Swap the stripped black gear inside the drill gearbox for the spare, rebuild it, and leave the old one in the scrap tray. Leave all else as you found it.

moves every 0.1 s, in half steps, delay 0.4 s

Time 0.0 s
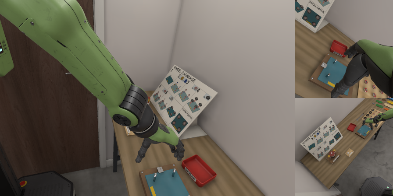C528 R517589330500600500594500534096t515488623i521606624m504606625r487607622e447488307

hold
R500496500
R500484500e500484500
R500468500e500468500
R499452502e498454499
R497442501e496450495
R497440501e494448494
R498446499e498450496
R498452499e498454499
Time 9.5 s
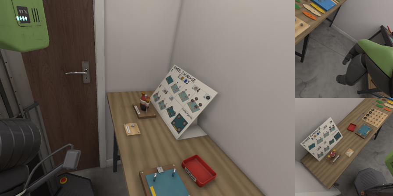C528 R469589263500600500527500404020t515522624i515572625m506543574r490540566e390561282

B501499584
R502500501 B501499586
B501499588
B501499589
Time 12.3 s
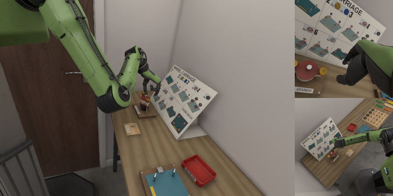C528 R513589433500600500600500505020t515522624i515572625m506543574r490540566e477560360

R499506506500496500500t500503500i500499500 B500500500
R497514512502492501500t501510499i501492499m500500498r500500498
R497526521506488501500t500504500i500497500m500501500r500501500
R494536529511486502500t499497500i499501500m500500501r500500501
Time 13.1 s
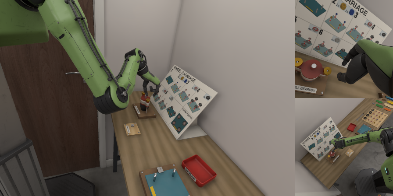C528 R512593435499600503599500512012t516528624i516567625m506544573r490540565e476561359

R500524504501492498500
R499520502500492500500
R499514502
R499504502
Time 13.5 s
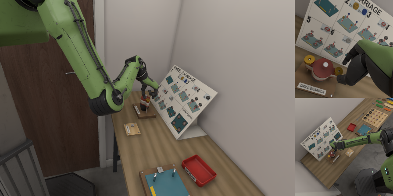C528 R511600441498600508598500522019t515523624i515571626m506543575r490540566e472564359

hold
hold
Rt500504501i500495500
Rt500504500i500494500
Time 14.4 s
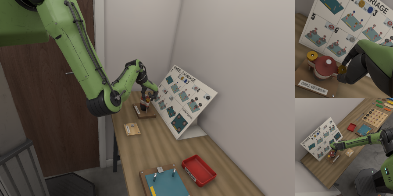C528 R511603441498600508596500527014t515526624i515566626m506543574r490540566e471564358

R498502503486470492500t502525491i504476490m500500497r500500497
R496500502486470492500t503534485i506468484m500500497
R496500502485468491500t503533486i506469485m500500497r500500497
R496500502486468489500i506468484m500500497r500500497
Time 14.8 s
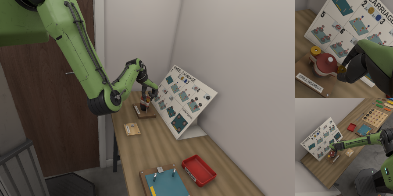C528 R511603442502600496590500543011t515527625i515563626m506543574r490540566e470565361

R496500502487470490500t501525491i504475490r500500498
R496500502492480493500t501509498i501491498m500500501r500500501
Rt500499500i498501500m500500502r500500502
Rt501498500i499502500
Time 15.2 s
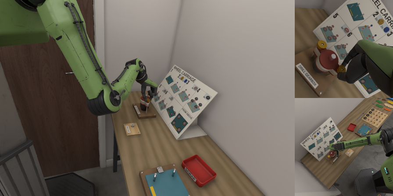C528 R511603442510599487579500561008t516530624i516562625m506543571r490540562e470565361

R500500500500500500500t501497499i499503499
R500500500
Rt500499500
Ri500502500m500500501r500500501
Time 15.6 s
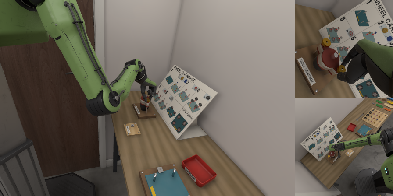C528 R511603442516597484571500570011t515528625i516564626m506543571r490540563e469565360

R500500500502502501500m500500502r500500502
R502500497504514505500t499500500r500500502
R504500493509526508500i499501500m500500502r500500502
R505498491513532510500
R506498490513534510500
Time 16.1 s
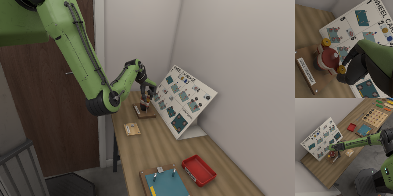C528 R511603442516597484571500570014t516526624i515566625m506543572r490540563e469565360

R506498490514532508500
R506500490514532508500
R504500489515530506500
R503500488513528505500
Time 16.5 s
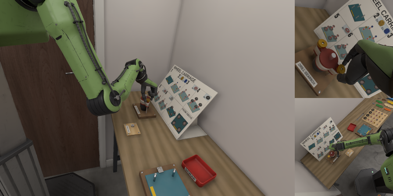C528 R511603441509599488581500559015t515526624i515568625m506543574r490540566e470565360

R492498481508516502500
R481498482503504502500
R468498507500484500500
R464500537500472500500
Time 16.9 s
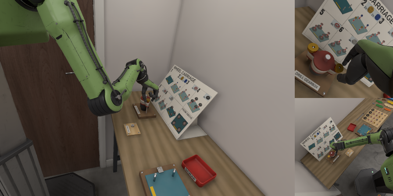C528 R512603439502600496592500539015t515526624i515568625m506543574r490540566e471564359

R487500557500476500500
R511500563500490500500i502489499
R536498538500508500500i502488499
R551498500500522500500i501497500
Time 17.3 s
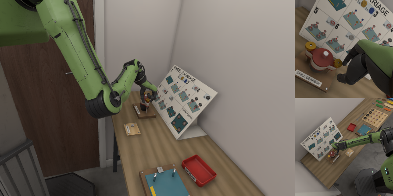C528 R509603437500600500593500536016t515526624i514569625m506543574r490540566e470564355

R543500458500530500500
R521500438500528500500t499501500i499502500
R485502440498510499500t490506499i499501500
R460504458498490499500t486510499
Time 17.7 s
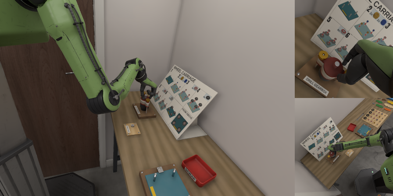C528 R510603447500600500590500543015t515525624i515567625m506543574r490540566e469566365

R452502499500474500500t493508499
R455502536500468500500t499501500
R482500561500476500500t501499500
R509500566i502491499
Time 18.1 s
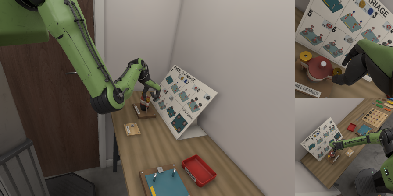C528 R514603439500600500596500527020t519520625i515567625m506543574r490540566e473563359

R536500538500508500500i502489499
R549498499500522500500i500497500
R542498460500530500500i499500500
R521500438500528500500t499501500i500501500
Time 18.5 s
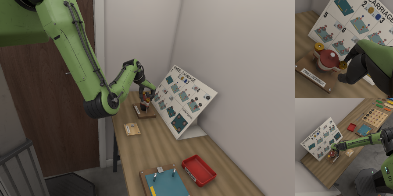C528 R508603441500600500590500544018t514526624i513576626m506543574r490540566e468566359

R486502441498510499500t491505500i500501500
R460502458498490499500t486510499
R450502498500474500500t493508499
R455502536500468500500t499502499
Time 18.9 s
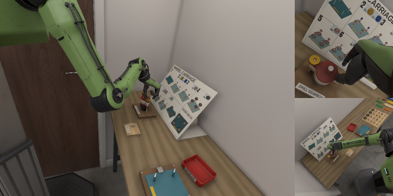C528 R515603445500600501594500533019t523521625i515567625m506543574r490540566e472565364

R482500561500476500500t501500500
R509500566t502499500i502491499
R536500538500508500500i502489498
R550498497500522500500i500497499
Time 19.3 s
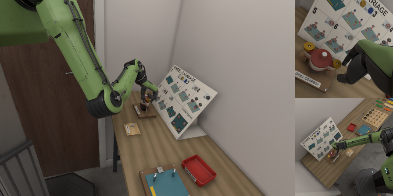C528 R509603436500600500594500535014t514526624i515568625m506543574r490540566e470564355

R543498458500530500500
R521500438500528500500i500501501
R486502441498510499500t490505500i500501501
R461504456498490499500t487509499
